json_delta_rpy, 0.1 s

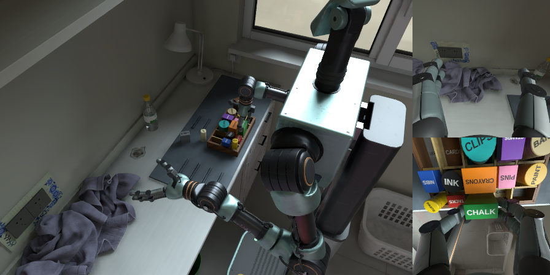R 358 -339 108, 0 -1 -100, 0 -100 1, 49, tips 0 -33 145, 12 33 146, -12 33 146. L 482 247 354, 98 0 -19, 0 -100 0, 126, tips 0 75 145, 12 -74 147, -12 -74 147. Base. Camera 48 699 1210, 29 -60 -74, -90 -43 -1

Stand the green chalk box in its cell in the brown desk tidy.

{"right": {"position": {"x": 0.0, "y": 0.1, "z": -6.3}, "grip": 0.27}}
